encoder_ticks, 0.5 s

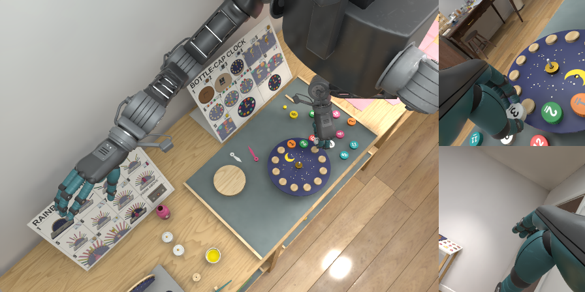R joints 57 12 -30 92 5 -57 32, 747 -83 649, 72 16 -67, 67 6 74, 96, tips 15 -12 123, 21 106 124, 4 106 125, -13 107 122. L joints -45 7 -55 107 -66 -94 120, 55 54 87, 0 0 -100, -50 -87 0, 23, tips 15 -27 124, 24 -65 125, 6 -66 125, -10 -43 56. Torso joints 561. Base. Camera 677 313 1439, -24 -34 -91, -71 70 -8
2692,2190,1707,3090,2103,1404,2414,96,15,-12,123,21,106,124,4,106,125,-13,107,122,1535,2123,1421,3269,1300,976,3413,23,15,-27,124,24,-65,125,6,-66,125,-10,-43,56,561,0,0,2048

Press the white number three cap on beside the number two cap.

2691,2189,1707,3091,2103,1404,2414,96,15,-12,123,21,106,124,4,106,125,-13,107,122,1548,2068,1481,3243,1331,960,3465,8,18,-57,113,21,-51,120,5,-52,119,-10,-43,56,561,0,0,2048
